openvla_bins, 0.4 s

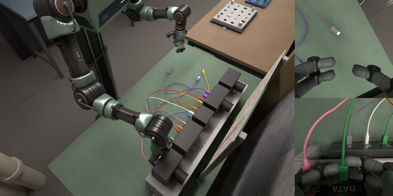R 54 236 804, 6 58 81, 59 -67 44, 7, tips 0 -14 129, 12 8 130, -12 12 131. L 187 -307 1171, 2 57 82, -24 -79 56, 26, tips 0 22 129, 12 -21 130, -12 -21 130. Base. Camera 954, -2 -57 -82

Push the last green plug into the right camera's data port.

124 121 123 129 129 132 47 128 114 135 128 142 133 128 142 133 177 183 131 124 90 67 42 128 128 129 128 129 128 128 128 128 128 128 128
